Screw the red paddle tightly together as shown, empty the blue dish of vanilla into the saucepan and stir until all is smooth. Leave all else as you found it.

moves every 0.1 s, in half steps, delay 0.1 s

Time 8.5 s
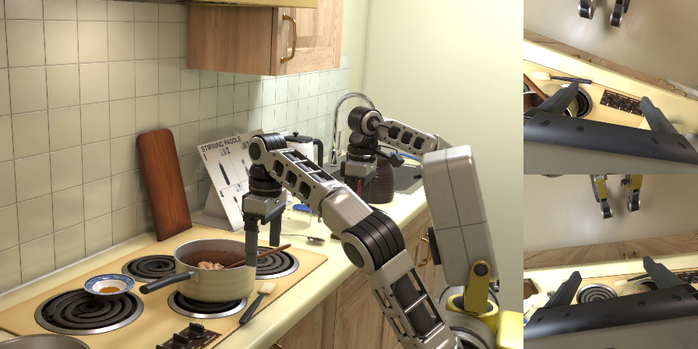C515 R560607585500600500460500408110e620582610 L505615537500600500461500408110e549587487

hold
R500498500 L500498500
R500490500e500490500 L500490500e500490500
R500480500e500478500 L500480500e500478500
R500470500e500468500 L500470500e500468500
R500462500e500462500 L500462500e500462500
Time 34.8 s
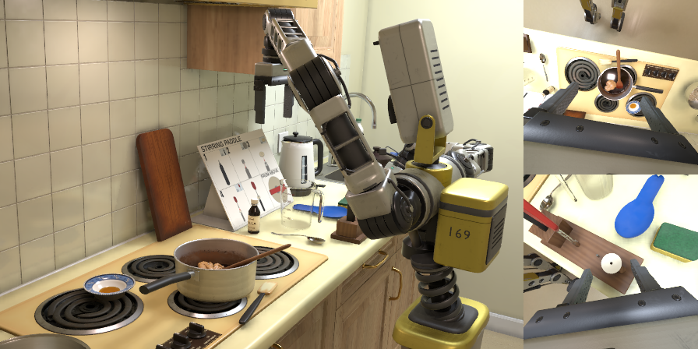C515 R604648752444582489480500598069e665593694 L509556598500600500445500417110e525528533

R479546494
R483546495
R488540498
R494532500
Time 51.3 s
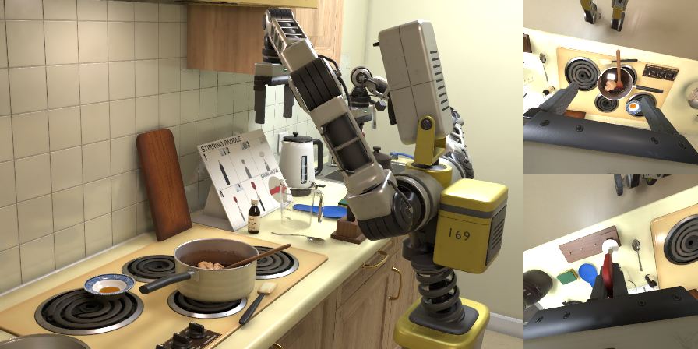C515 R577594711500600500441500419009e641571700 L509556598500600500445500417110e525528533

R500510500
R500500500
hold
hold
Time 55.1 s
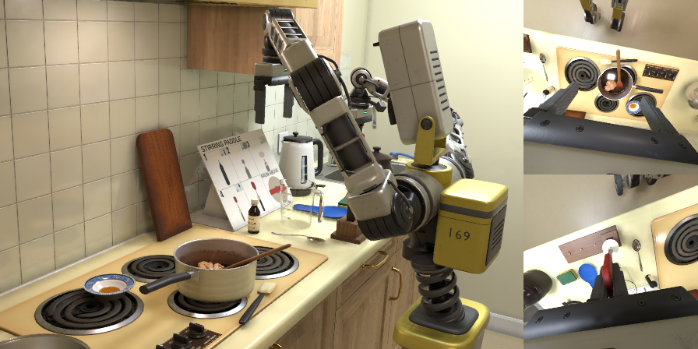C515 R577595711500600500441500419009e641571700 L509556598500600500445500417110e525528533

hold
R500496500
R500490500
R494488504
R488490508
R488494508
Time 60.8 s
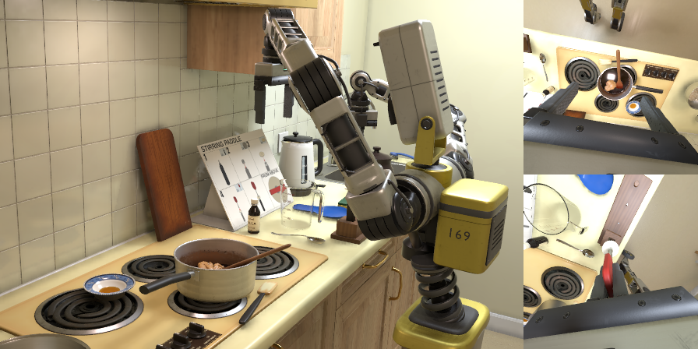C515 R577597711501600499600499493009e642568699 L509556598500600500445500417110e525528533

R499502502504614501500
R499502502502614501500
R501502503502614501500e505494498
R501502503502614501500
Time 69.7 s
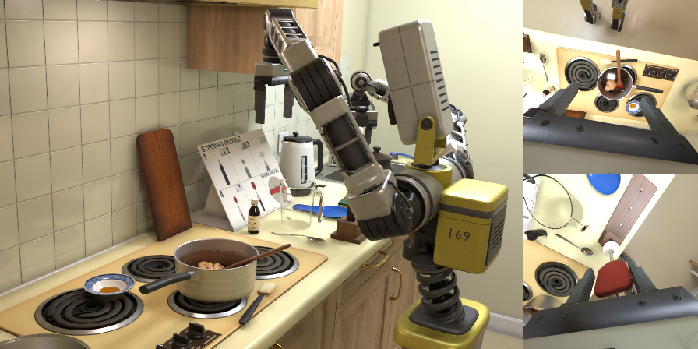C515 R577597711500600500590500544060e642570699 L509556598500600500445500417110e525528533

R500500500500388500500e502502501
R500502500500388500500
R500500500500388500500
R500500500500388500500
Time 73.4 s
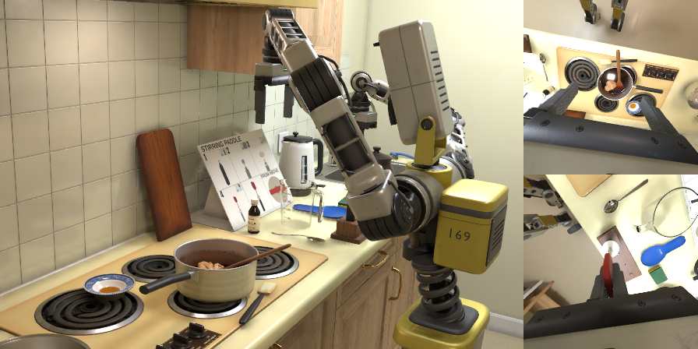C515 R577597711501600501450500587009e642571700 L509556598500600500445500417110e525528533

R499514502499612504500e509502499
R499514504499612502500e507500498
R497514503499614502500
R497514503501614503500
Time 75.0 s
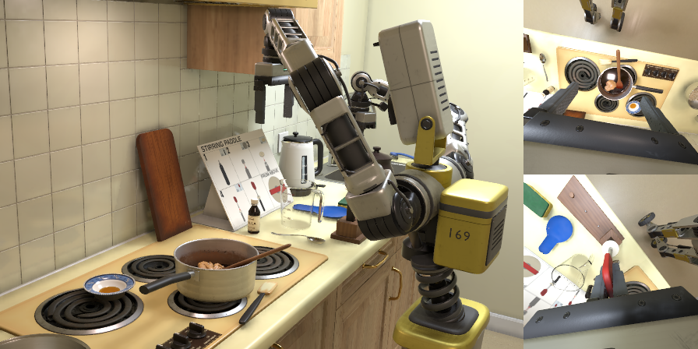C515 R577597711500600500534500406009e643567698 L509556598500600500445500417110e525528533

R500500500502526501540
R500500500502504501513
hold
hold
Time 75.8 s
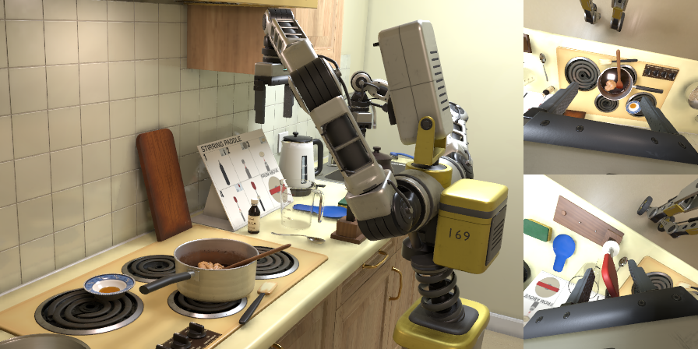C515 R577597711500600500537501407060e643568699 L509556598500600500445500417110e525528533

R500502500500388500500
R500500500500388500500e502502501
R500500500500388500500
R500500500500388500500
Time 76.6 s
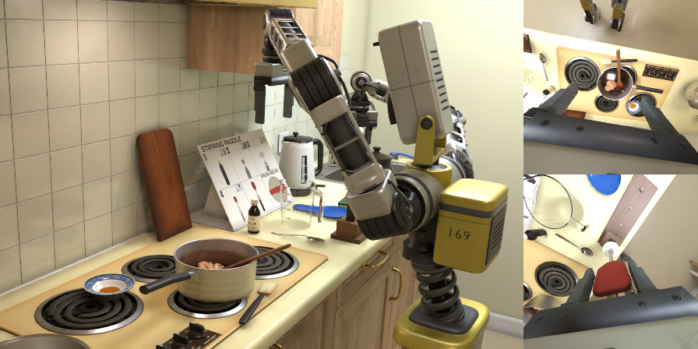C515 R577597711500600500590500545060e642570699 L509556598500600500445500417110e525528533

R500500500500388500500
R500502500500388500500e502502501
R500500500500388500500
R500500500500388500500
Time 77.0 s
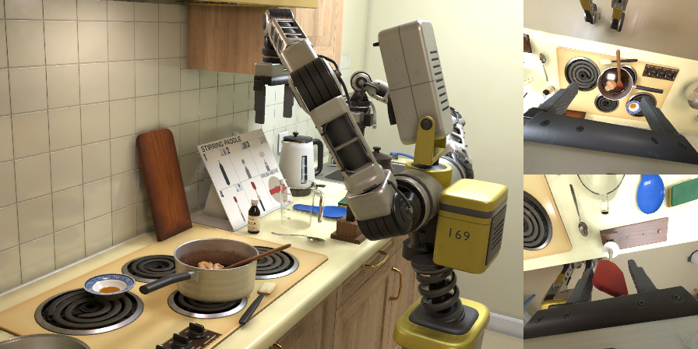C515 R577597711500600500527500596060e642571700 L509556598500600500445500417110e525528533

R500500500500390500500
R500500500500390500500e500502500
R500500500500388500500
R500500500500388500500
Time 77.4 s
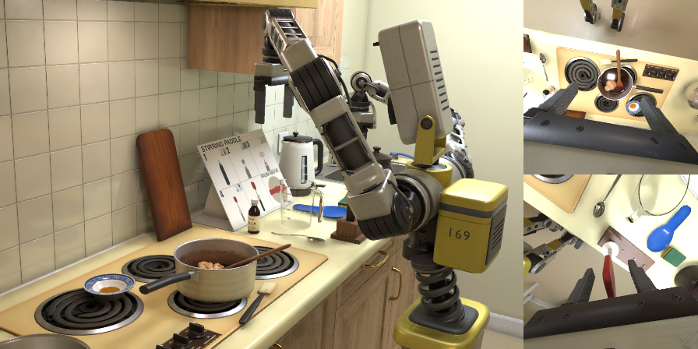C515 R577597711500600501448500585060e642572700 L509556598500600500445500417110e525528533

R500502500498388499500
R500500500498388499500e500500500
R500500500500388500500
R500498500500388500500
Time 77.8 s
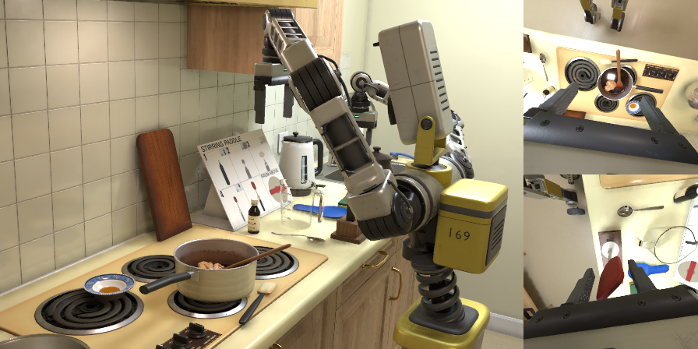C515 R577597711500600500402500519060e642573700 L509556598500600500445500417110e525528533

R500500500500388500500
R500500500500390500500
R500502500500390500500e500500500
R500500500500388500500
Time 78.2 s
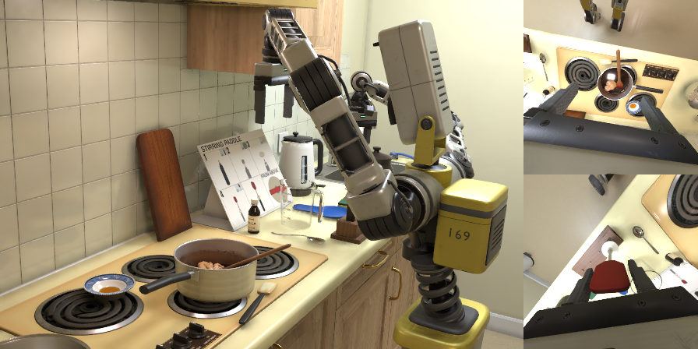C515 R577597711500600500420500440060e641574701 L509556598500600500445500417110e525528533

R500500500500396500460
R500500500500434500460
R500500500500476500460
R500500500500496500490
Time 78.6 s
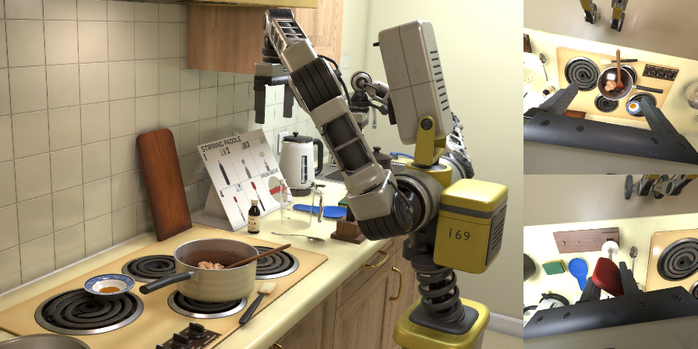C515 R577597711500600500468500405021e641574701 L509556598500600500445500417110e525528533

R500500500500500500480
hold
hold
hold
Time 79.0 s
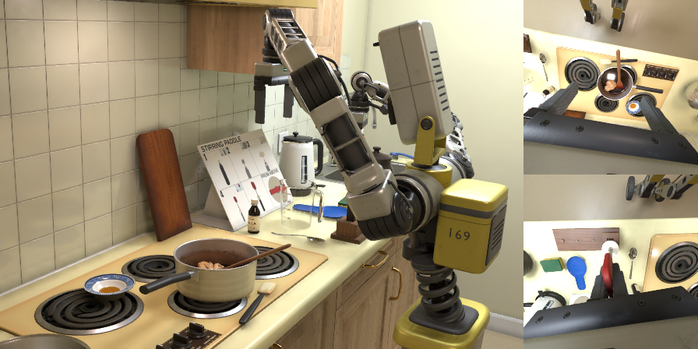C515 R577597711500600500469500405009e641574701 L509556598500600500445500417110e525528533

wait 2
R500504500500546500500
R500510500500594500500e505496498
R500512500500612500500e505496498
R499514502500612500500e504502500
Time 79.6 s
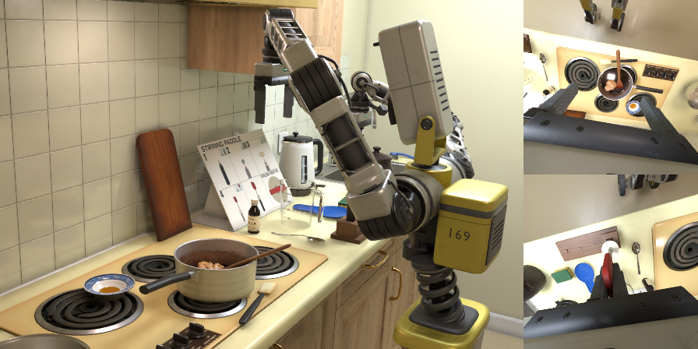C515 R577597711500600500431500427009e641573701 L509556598500600500445500417110e525528533

R499514502500612500500e504502500
R499514502500614500500e504502500
R497514501500614500500e503498499
R497514501499612502500
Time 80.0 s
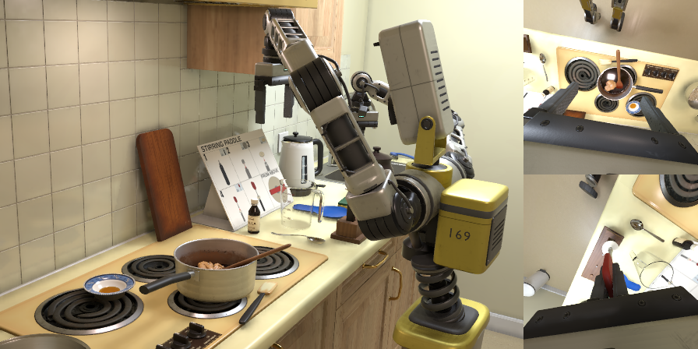C515 R577597711500600501400500502009e642572700 L509556598500600500445500417110e525528533

R499514502499612502500
R499514502499612502500
R497514501499614502500
R497514501499614502500e505496498
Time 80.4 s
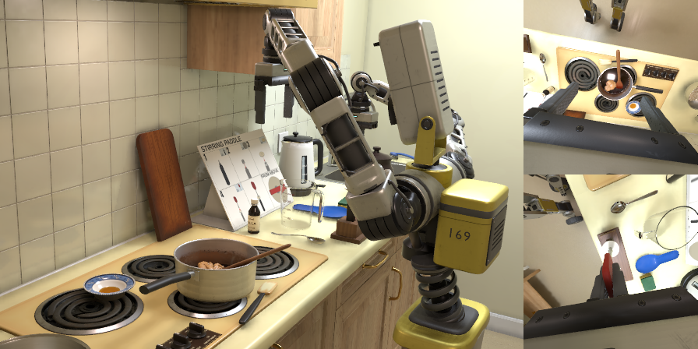C515 R577597711501600501433500574009e641572700 L509556598500600500445500417110e525528533

R497514501499612502500
R497514503499612502500
R497514503501614503500
R499514504501614503500
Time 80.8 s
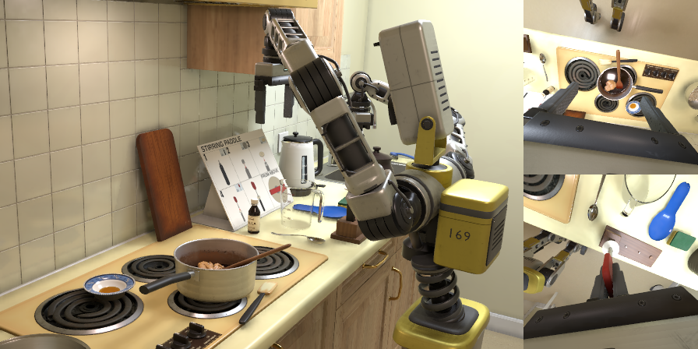C515 R577597711501600500510500600009e641571700 L509556598500600500445500417110e525528533

R499514504501614503500e512498496
R499514504501614503500
R499514504501612503500
R499514504501612503500
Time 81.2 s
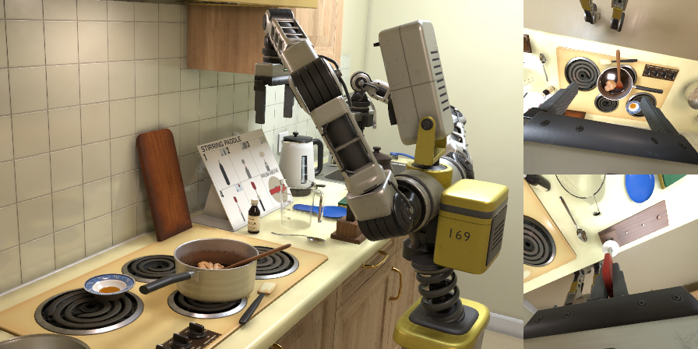C515 R577598710501600500580499559009e642570699 L509556598500600500445500417110e525528533

R499514504502614501500
R499514504502614501500
R499514504502614501500e507500498
R500514504502614501500e508496497
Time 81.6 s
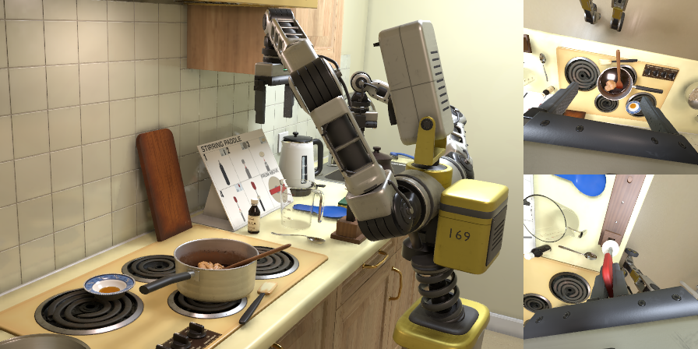C515 R577598710500600500598500481009e643570699 L509556598500600500445500417110e525528533

R500512504502614501500e505496498
R500510504500612500500e505496498
R499506504500612500500
R499502504501606498540
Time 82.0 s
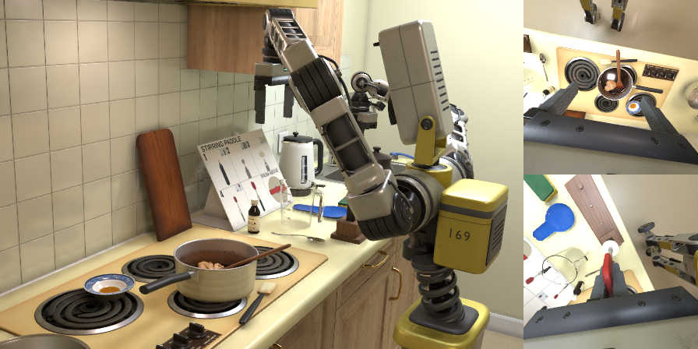C515 R577598711500600500552500415009e643568699 L509556598500600500445500417110e525528533

R499500502501568498540
R500500500502526501537
hold
hold
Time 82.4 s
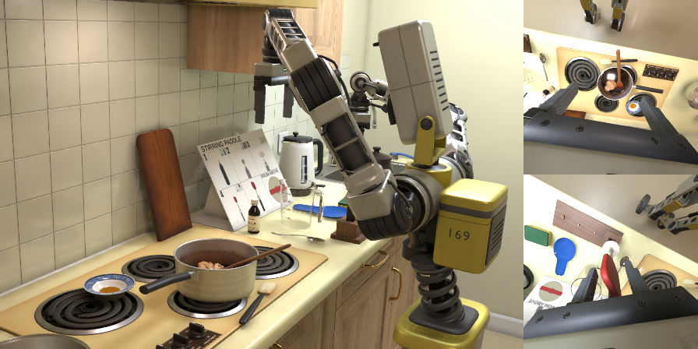C515 R577598711500600500514500401060e643568699 L509556598500600500445500417110e525528533

hold
R500500500500492500500
R500500500498454499500
R500500500498412499500
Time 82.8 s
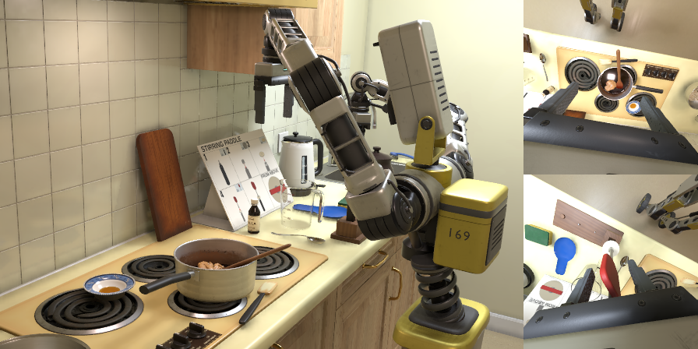C515 R577597711500600501520501402060e643568699 L509556598500600500445500417110e525528533

R500502500500392500500
R502502501500388500500e502504501
R502500501500388500500
R500498500500388500500
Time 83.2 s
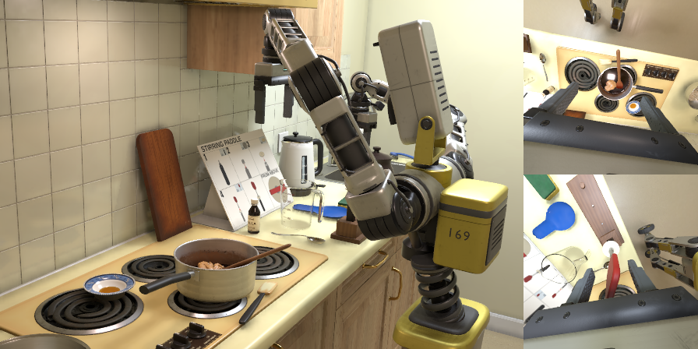C515 R577598711500600500584500445060e643569699 L509556598500600500445500417110e525528533

R499500502500388500500
R499502502500390500500e500500500
R500502500500390500500
R501498498500388500500
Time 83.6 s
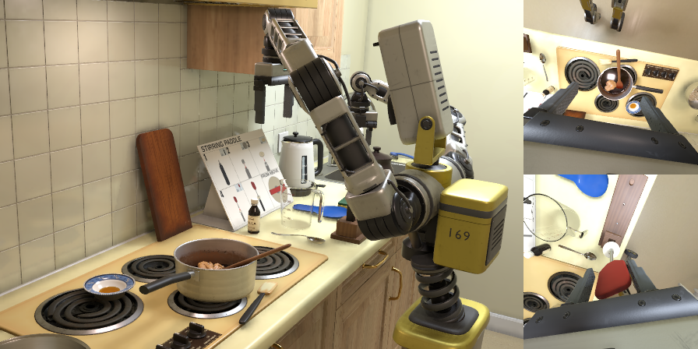C515 R577598711500600500597500524060e642570699 L509556598500600500445500417110e525528533

R500500500500388500500
R500500500500388500500
R500500500500388500500e500500500
R500500500500388500500
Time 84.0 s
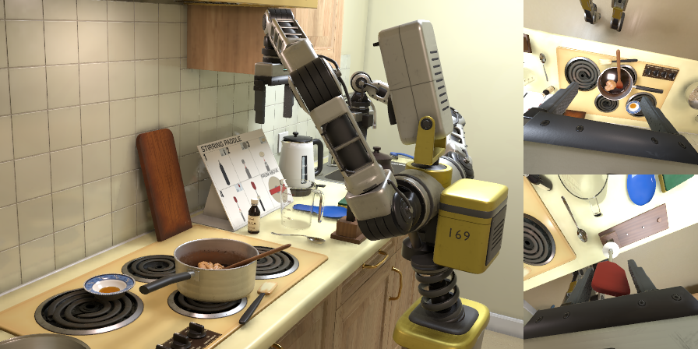C515 R577598711500600500547500588060e642571700 L509556598500600500445500417110e525528533

R498500499500388500500
R500502500500388500500
R500500500500390500500e500502500
R500500500500390500500
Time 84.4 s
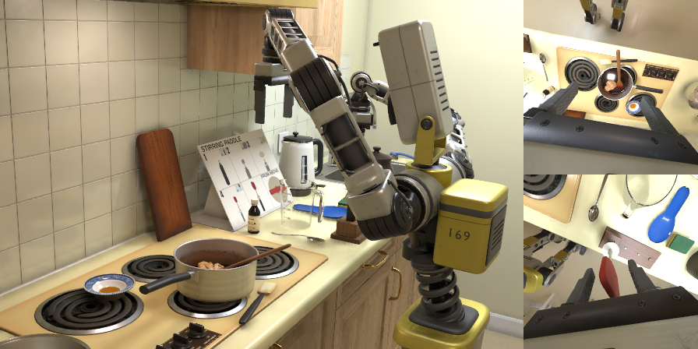C515 R577598711500600500466500594060e642572700 L509556598500600500445500417110e525528533

R500498500500388500500
R500500500498388499500
R500502500498388499500e500500500
R500500500500388500500
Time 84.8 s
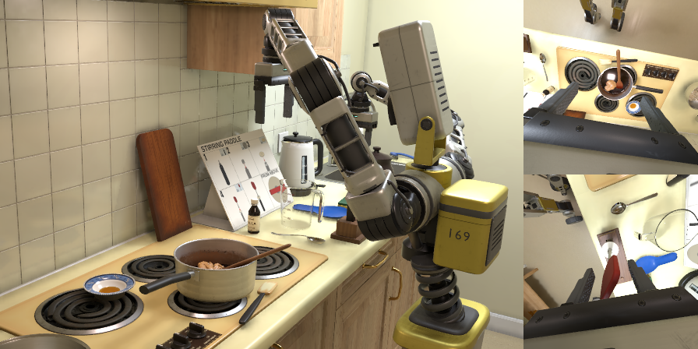C515 R577598711500600500408500539060e642573700 L509556598500600500445500417110e525528534

R500498500500388500500
R500500500500388500500
R500502500500388500500
R500502500500390500500e500500500
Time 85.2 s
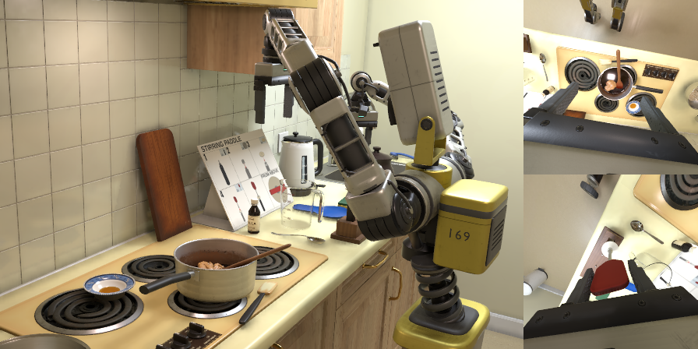C515 R577598711500600500409500458060e641574701 L509556598500600500445500417110e525528534

R500500500500390500500
R500498500500396500460
R500500500500434500460
R500502500500476500461
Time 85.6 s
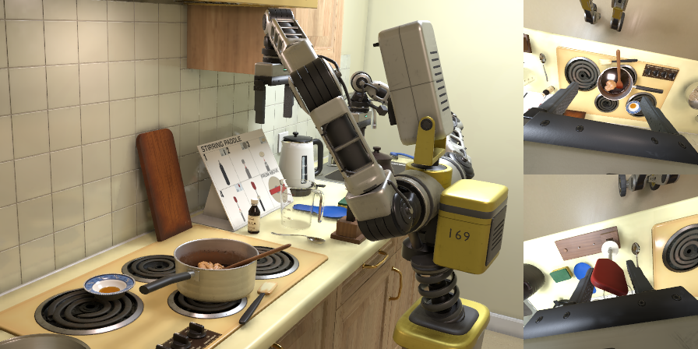C515 R577598711500600500464500407025e641574701 L509556598500600500445500417110e525528534

hold
hold
hold
hold
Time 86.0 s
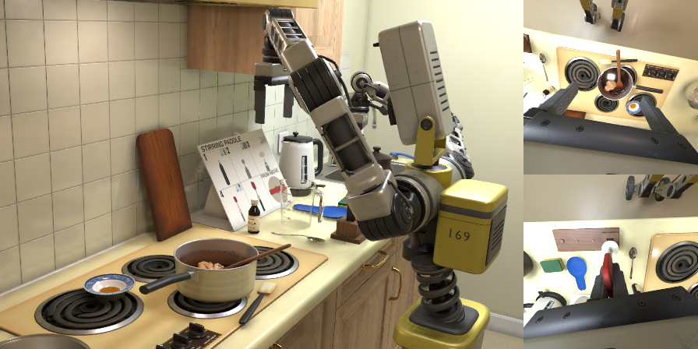C515 R577598711500600500468500405009e641575701 L509556598500600500445500417110e525528534

hold
R500504500500546500500
R500508500500592500500e505494498
R500510500500610500500
R499512502500612500500
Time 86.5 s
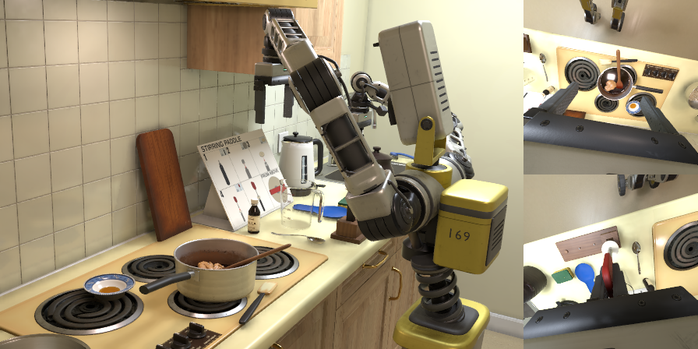C515 R577598711500600501431500427009e641574701 L509556598500600500445500417110e525528533

R499514502498614499500
R499514502498614499500
R499514502499614502500
R500514500499610502500e507498498
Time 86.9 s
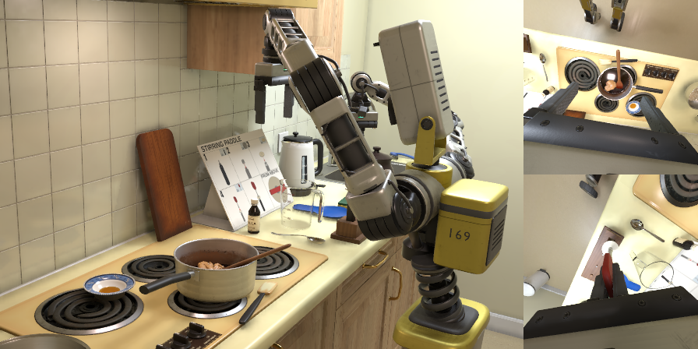C515 R577598711500600501400500500009e641574701 L509556598500600500445500417110e525528533

R499502502500496500500
hold
hold
hold
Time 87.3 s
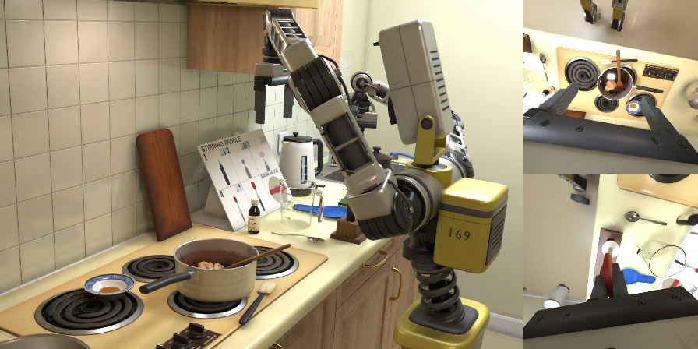C515 R577598711500600501400500509009e641573701 L509556598500600500445500417110e525528533

hold
R499506502500512500500
R500510500500524500500
R500514500500532500500
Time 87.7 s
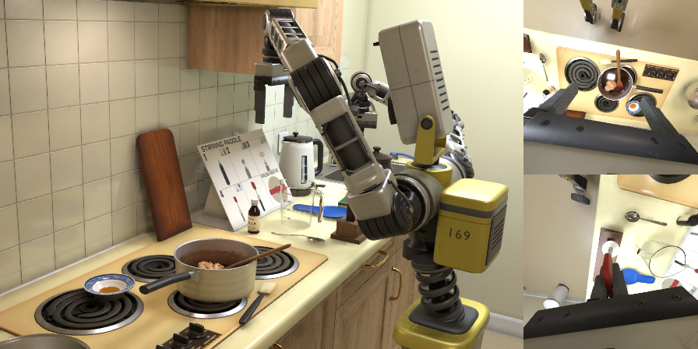C515 R577598711500600501401500514009e641573701 L509556598500600500445500417110e525528533

R499516502500536500500
R499518504500536500500
R499518504500536500500
R499518504500530500500
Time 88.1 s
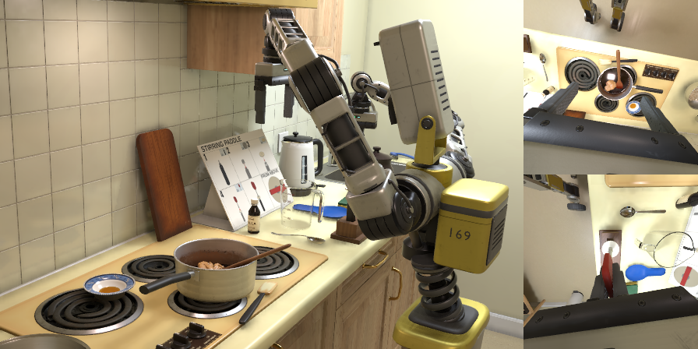C515 R577598711500600501406500535009e642573701 L509556598500600500445500417110e525528533

R499502504500492500500
hold
R497502501
hold
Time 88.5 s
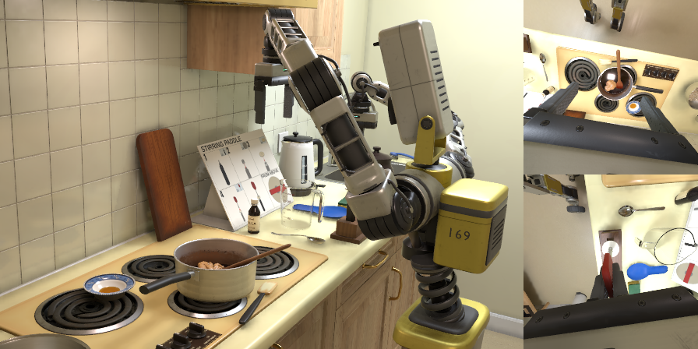C515 R577598711500600500406500534009e641574701 L509556598500600500445500417110e525528533

hold
R498502499500498500500
R498500499500496500536
R498500499500494500500
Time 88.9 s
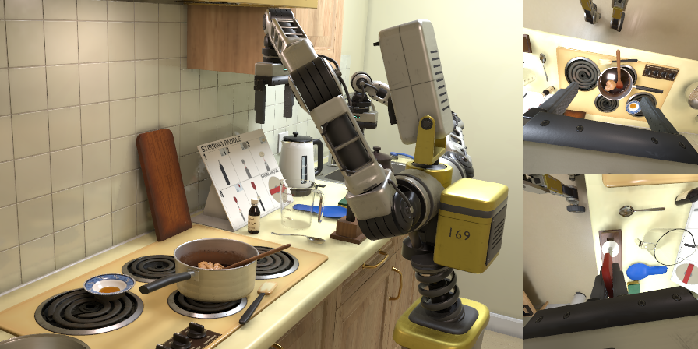C515 R577598711500600501406500533009e641573701 L509556598500600500445500417110e525528533

R498498499500492500500 L498502499
R500498500500494500500 L493510497504494500500
R502496501500496500500 L482520491507484498460
R500488500 L466538482511470498460e470524456
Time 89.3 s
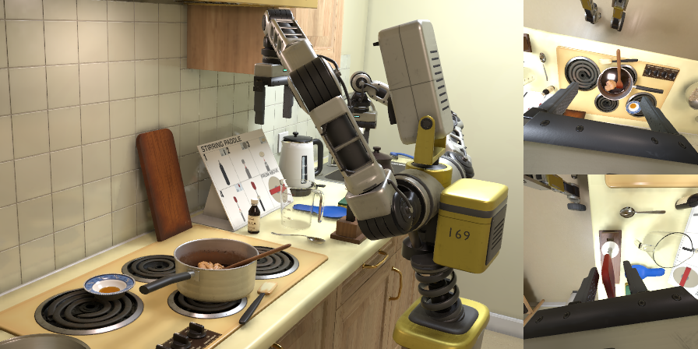C515 R577598711500600501404500529045e641573701 L508557598500600502447502415109e524529531

R498476499500498500500e497480497 L449554476517456496460e452544442
R498456499e495458490 L434568470519442490460e448556435
R497436497502500501500e494442483 L425574466517432483465e449566437
R488426487504502506500e490444481 L422576469516426476500
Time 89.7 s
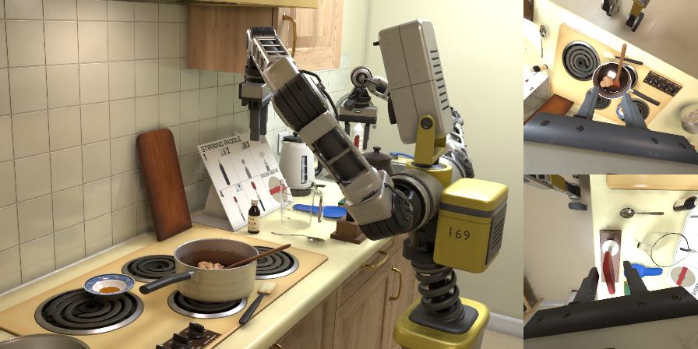C515 R577590711500600501404500528045e640566699 L496570593503599514482514403020e514540518

R474428473508502512500e487456484 L419576471513424471500e461564457
R456446453514502520500e490470487 L418572472509422465500e463564468
R438470433518502526500e495480490 L416572474507420460500e468560479
R429496417521502530500e496486494 L416570474507420455500e469560486
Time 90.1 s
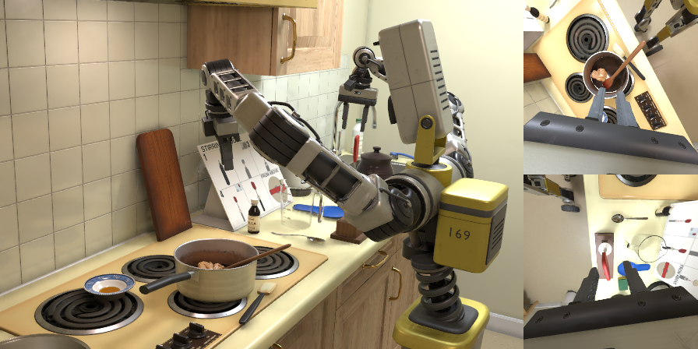C515 R570577703489599509405487529045e638558696 L479586586514595528542520411020e506553511

R424516408520502531500e491486495 L418566474507420454500
R426534403519500529500 L420566475506420453500e475558492
R431544402518500526500 L421564476506422451500
R433550401516500525500 L423564477509422450500
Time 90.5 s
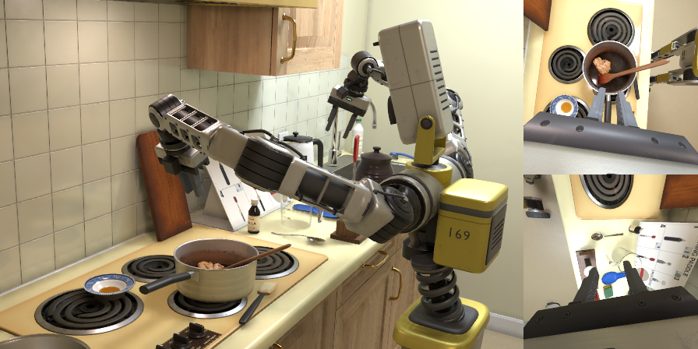C515 R554581683469592524411463526045e634554694 L461600581525586544588499452020e500566509

R436552400512498524500 L426564475511420451500
R440552399509496525500e439466480 L429562472511422449500
R443552398508494524500e431464473 L430560471514422448500
R444554396505490526500e418468468 L434560470514424448500
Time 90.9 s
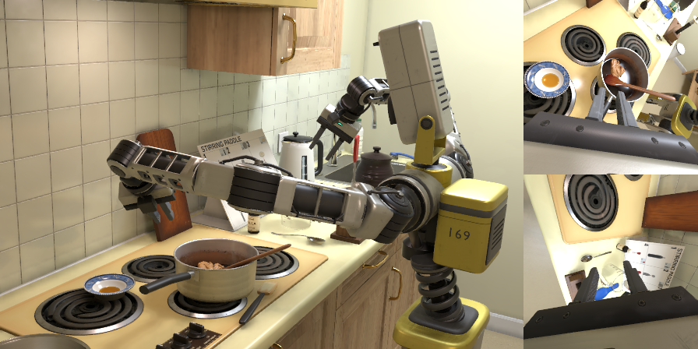C515 R541592662453582532419445520045e621547690 L445614575524572566593463506020e497576508

R446554397503488525500e409474463 L438558467514426448500e498550484
R448554396499488523500e403480456 L443556465514428448500
R450554392496488522500e397492449 L444558463515428446500
R450554390493486523500e393502443 L444558461513428445500
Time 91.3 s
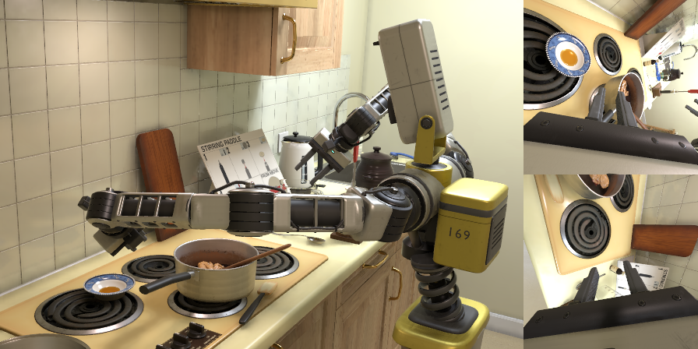C515 R530603640437572529428432513045e600542680 L432626568508557582556429543020e497586506

R453554389492484525500e392512436 L446560462512430447500
R457552389492486527500e393522428 L455560472509440454500
R460550388492486527500e396534421 L465560484507452464500
R463544397492488527500e408540421 L477554499504470478500
